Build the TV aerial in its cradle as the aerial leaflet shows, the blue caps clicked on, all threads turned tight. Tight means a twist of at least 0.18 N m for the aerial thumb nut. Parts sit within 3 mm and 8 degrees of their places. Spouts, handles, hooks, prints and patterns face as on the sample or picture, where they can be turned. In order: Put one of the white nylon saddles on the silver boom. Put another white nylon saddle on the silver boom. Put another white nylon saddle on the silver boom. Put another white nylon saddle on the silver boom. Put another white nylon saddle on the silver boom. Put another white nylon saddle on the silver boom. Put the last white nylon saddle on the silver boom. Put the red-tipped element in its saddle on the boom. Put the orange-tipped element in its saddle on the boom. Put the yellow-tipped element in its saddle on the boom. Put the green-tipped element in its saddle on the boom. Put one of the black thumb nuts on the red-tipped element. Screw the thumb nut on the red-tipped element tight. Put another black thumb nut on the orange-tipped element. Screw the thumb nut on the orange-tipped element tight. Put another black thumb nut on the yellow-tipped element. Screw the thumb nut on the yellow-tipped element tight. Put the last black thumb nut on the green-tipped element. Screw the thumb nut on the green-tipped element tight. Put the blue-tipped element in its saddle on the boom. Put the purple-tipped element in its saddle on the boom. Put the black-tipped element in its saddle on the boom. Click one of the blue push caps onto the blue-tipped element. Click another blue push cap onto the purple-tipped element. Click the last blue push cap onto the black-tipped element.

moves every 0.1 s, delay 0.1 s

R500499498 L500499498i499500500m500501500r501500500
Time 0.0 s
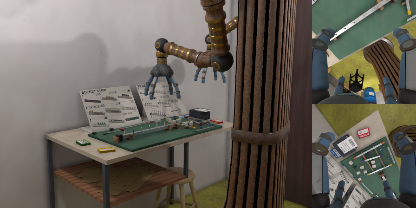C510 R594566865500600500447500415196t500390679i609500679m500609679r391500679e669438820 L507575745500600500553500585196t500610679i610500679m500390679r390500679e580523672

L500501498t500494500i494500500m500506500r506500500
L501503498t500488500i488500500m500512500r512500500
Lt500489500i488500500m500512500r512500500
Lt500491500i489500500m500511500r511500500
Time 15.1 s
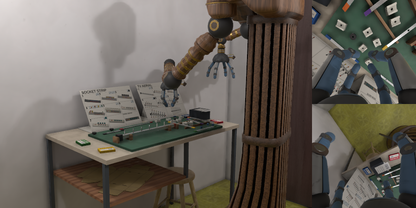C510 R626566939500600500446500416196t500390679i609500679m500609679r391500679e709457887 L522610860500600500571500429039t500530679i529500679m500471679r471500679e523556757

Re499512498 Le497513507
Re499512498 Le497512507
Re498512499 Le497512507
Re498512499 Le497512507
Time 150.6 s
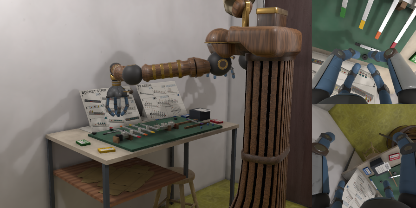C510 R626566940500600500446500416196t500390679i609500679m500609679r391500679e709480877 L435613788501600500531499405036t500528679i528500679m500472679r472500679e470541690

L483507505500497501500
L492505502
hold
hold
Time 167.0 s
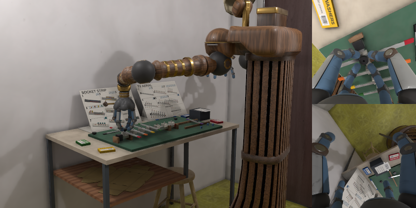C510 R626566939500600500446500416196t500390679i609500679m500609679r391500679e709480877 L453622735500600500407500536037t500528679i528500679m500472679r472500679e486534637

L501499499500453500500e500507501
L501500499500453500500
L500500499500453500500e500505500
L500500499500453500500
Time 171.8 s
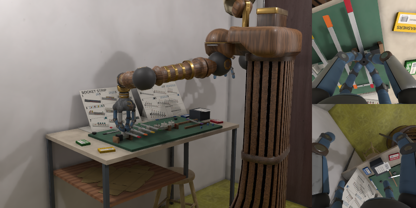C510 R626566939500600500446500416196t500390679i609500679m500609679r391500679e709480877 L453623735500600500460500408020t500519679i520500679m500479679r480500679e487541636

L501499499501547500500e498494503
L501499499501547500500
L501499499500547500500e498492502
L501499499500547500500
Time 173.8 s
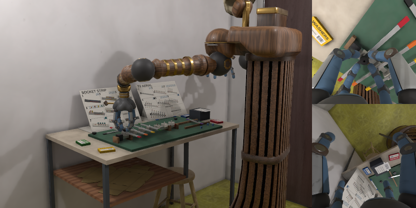C510 R626566939500600500446500416196t500390679i609500679m500609679r391500679e709480877 L454623735500600500430500572038t500529679i529500679m500471678r471500679e486532637

L500498499500453500500
L500499499500453500500
L501500499500453500500e499506503
L501500499500453500500
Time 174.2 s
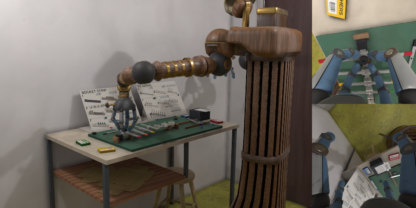C510 R626566939500600500446500416196t500390679i609500679m500609679r391500679e709480877 L453623735500600500400500508038t500529679i529500679m500471678r471500679e486535637

L501499499500453500500e500507501
L501500499500453500500
L500500499500453500500e499506503
L500500499500453500500
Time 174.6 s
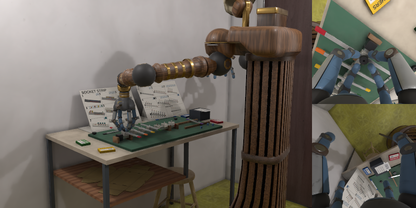C510 R626566939500600500446500416196t500390679i609500679m500609679r391500679e709480877 L454623735500600500415500447038t500529679i529500679m500471678r471500679e487538637

L500499498500453500500
L501499498500453500500e500508502
L501500499500453500500
L501500500500453500500e500507501
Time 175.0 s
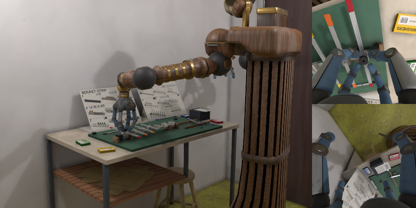C510 R626566939500600500446500416196t500390679i609500679m500609679r391500679e709480877 L453623735500600500480500402038t500529679i529500679m500471678r471500679e487541636

L500500499500453500500
L500499499500453500500
L501500499501453500500e501511502
L501499499501453500500
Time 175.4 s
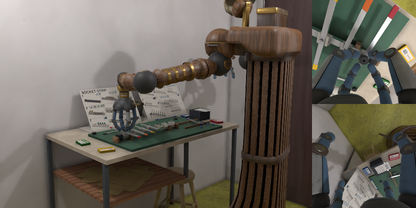C510 R626566939500600500446500416196t500390679i609500679m500609679r391500679e709480877 L453623735500600500550500414038t500529679i529500679m500471678r471500679e488545636

L501499499500453500500
L500501499500453500500e501511502
L500501499500453500500t500495500i495500500m500504501r505500500
L500501499500453500500t500490500i490500500m500509501r511500500e502512501
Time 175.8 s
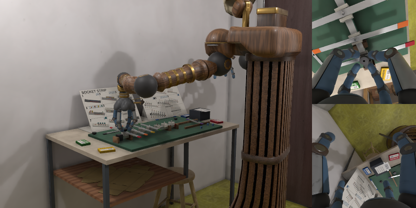C510 R626566939500600500446500416196t500390679i609500679m500609679r391500679e709480877 L453623735500600500592500460038t500529679i529500679m500471678r471500679e489550636

L501501499500463500500t500488500i488500500m500512500r513500500
L501500499500497500500t500498499i497500498m500504498r504500498
L500500499500531500500t500495496i492500494m500508494r508501494e497491501
L500501499500546500500t500490493i484501490m500515490r516500489
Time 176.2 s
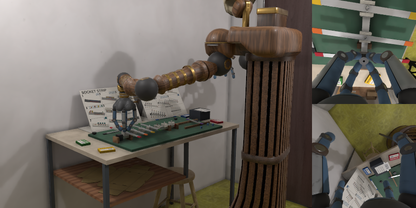C510 R626566939500600500446500416196t500390679i609500679m500609679r391500679e709480877 L454623735500600500600500495024t500522679i522500679m500478679r479500680e489554637

L500500499500548500500t500488493i482501490m500517490r518499489e497488500
L501499499501548500500
L501499499500547500500m501515491e497489501
L501498499500547500500i484502491
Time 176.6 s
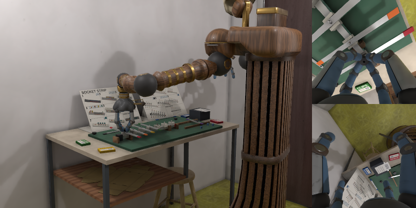C510 R626566939500600500446500416196t500390679i609500679m500609679r391500679e709480877 L453624735500600500577500436021t500520678i520499677m499480677r480501678e489549636

L500498499500547500500i484503491m502515492r517498490e496487503
L500499499500547500500
L501498499500547500500e497489502
L501498499500547500500
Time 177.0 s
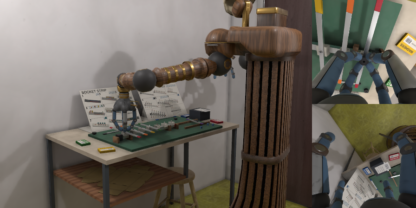C510 R626566939500600500446500416196t500390679i609500679m500609679r391500679e709480877 L453624735500600500516500401021t500520678i520500677m500480677r480500678e487544637

L501499499500547500500e498492501
L500499499501547500500
L501498499500547500500e498491501
L501498498500547500500
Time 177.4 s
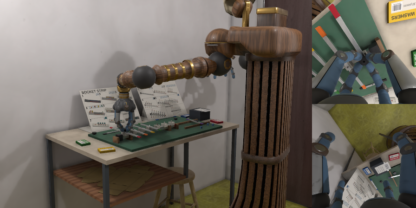C510 R626566939500600500446500416196t500390679i609500679m500609679r391500679e709480877 L453624735500600500446500416021t500520678i520500677m500480677r480500678e487540637

L500499499500547500500e498490501
L500499499500547500500
L500498499500547500500i483504491
L501498499501547500500e498492503
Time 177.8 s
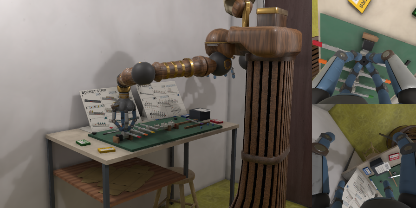C510 R626566939500600500446500416196t500390679i609500679m500609679r391500679e709480877 L453624735500600500402500481021t500520678i520500677m500480677r480500677e486536637

L501499499501548500500
L501499499500548501500
L501498499500547501500t500492496i488502494m501510495r512499494e498492503
L500498499500547500500t500498499i496501499m500503499r503500499
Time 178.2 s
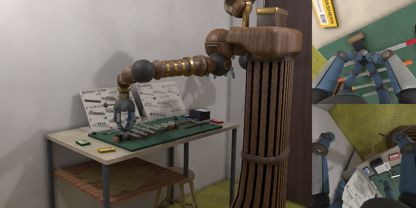C510 R626566939500600500446500416196t500390679i609500679m500609679r391500679e709480877 L453624735500600500414500551021t500520678i521500678m500480677r480500677e486533637

L500498499500545500500t500501500i501500500m500499500r499500500
L501498499500529500500t500501500m500499500r499500500
L501499499t500502499i502501499m500498499r499500499
Lt500502499i502500499m500498499r498500499
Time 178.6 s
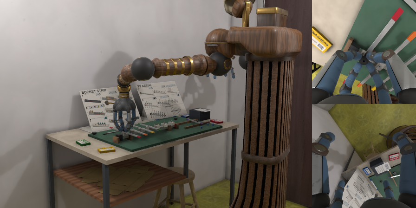C510 R626566939500600500446500416196t500390679i609500679m500609679r391500679e709480877 L453623735500600500452500588025t500522678i523500678m500478678r478501678e485531638

Lt500504500i504500500m500496500r496500500
Lt500503500i503500500m500497500
L500499499501486500500t500503501i503500501m500497501r496500501e500500500
L500498499501466500500t500502501i502500501m500497501r497499501
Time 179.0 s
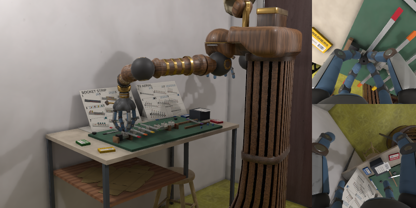C510 R626566939500600500446500416196t500390679i609500679m500609679r391500679e709480877 L453623735500600500449500586032t500526678i526500678m500475677r475501678e485531638

L501498498500455500500t500502501i502500501r497499501e500504500
L501499498500453500500m500498501
L500499499500453500500e499504502
L500499500500453500500i501500500r499500500
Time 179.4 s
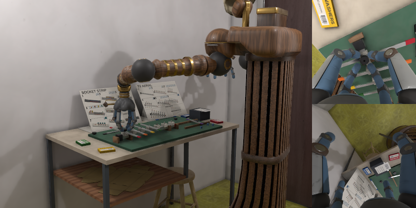C510 R626566939500600500446500416196t500390679i609500679m500609679r391500679e709480877 L453623735500600500410500544036t500528679i528500679m500473678r472500679e486533637

L501499499500453500500m500499500
L501500499500453500500e500509501
L501500499500453500500
L500500499500453500500e500505500
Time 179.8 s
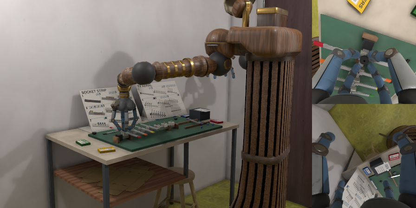C510 R626566939500600500446500416196t500390679i609500679m500609679r391500679e709480877 L453623735500600500406500465037t500528679i528500679m500472679r471500679e486536637

L500500499500453500500
L500499499500453500500
L501499499500453500500e500507501
L501500499500453500500
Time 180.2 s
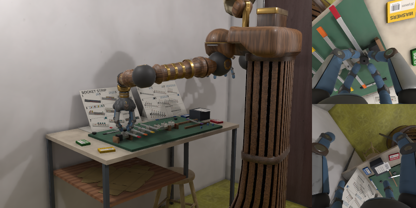C510 R626566939500600500446500416196t500390679i609500679m500609679r391500679e709480877 L453623735500600500453500412038t500528679i528500679m500471679r471500679e487539637

L501500499500453500500e500508502
L500500499501453500500
L500499499501453500500e501509501
L501500499500453500500
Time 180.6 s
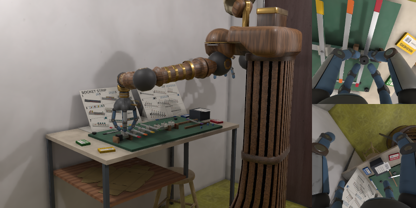C510 R626566939500600500446500416196t500390679i609500679m500609679r391500679e709480877 L453623735500600500524500403038t500528679i528500679m500471679r471500679e487542636

L501500499500454500500
L500500499500454500500e501510501
L500500499500453500500
L501500499500453500500t500499500i499500500r501500500e501511502
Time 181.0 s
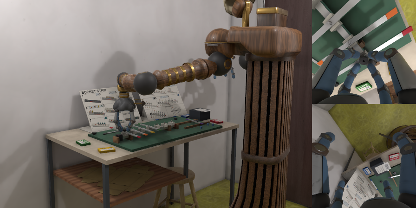C510 R626566939500600500446500416196t500390679i609500679m500609679r391500679e709480877 L453623735500600500582500442038t500528679i528500679m500471679r471500679e488547636

L501501499500453500500t500494500i494500500m500506500r507500500
L500501499500453500500t500488500i489500500m500511500r512500500e501512503
Lt500488500i488500500m500512500r512500500
L501500499500513500500t500499499i497500499m500502499r503500498
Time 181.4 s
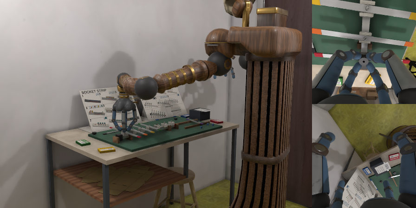C510 R626566939500600500446500416196t500390679i609500679m500609679r391500679e709480877 L453623735500600500600500507025t500521680i522500680m500477679r478500680e489552637

L501501499501540500500t500495495i491500494m500509494r509500493e498490499
L500501499501548500500t500490492i484501489m501517489r517500489
L500499499500548500500t500488493i482501488m501520488r520499488
L501498499500547500500i483501490m502518490r519498490e496488503
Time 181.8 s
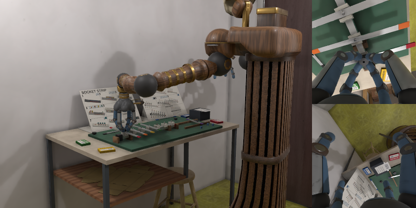C510 R626566939500600500446500416196t500390679i609500679m500609679r391500679e709480877 L453624735500600500588500453021t500520677i520499678m499479678r479502678e489549636

L501498499500547500500r518497490
L501498499500547500500e497488501
L501498499500547500500i484502491r518496490
L500498499500547500500e497489502
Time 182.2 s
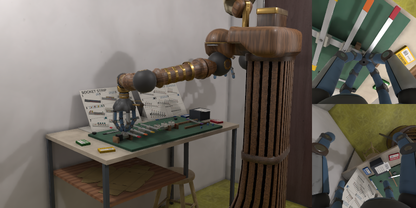C510 R626566939500600500446500416196t500390679i609500679m500609679r391500679e709480877 L453624735500600500535500406021t500519677i520499677m499479678r480501678e488544636

L500499499501547500500
L501498499501547500500e498492502
L501498499500547500500
L501498499500547500500e497490503
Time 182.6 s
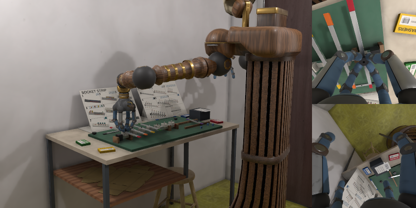C510 R626566939500600500446500416196t500390679i609500679m500609679r391500679e709480877 L453624735500600500464500407021t500519677i520500678m499479678r480501678e487540636

L501499499500547500500
L501498499500547501500e498491502
L501498499500547500500
L501499499500548500500i483503491m503518490r518495490e498492502
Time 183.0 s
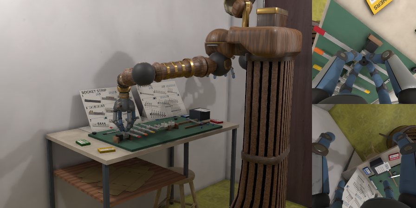C510 R626566939500600500446500416196t500390679i609500679m500609679r391500679e709480877 L453624735500600500416500446021t500519677i520500678m499479678r480501678e486536637

L501499499501548500500
L501498499500547500500
L501498499500547500500e498494503
L500498499500547500500
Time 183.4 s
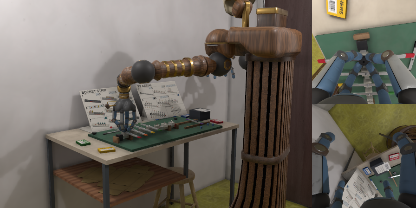C510 R626566939500600500446500416196t500390679i609500679m500609679r391500679e709480877 L453624735500600500403500525021t500519677i520501678m500479678r480500678e486534637

L500498499500547500500t500495497i491501495m501509495r509498495e498494503
L500498498500547500500t500501500i499500500m500501500r500501500
L500498498500539500500i501500500m500499500r499500500e498493503
L501498499501521500500t500501500i501500500m500499500r499499500
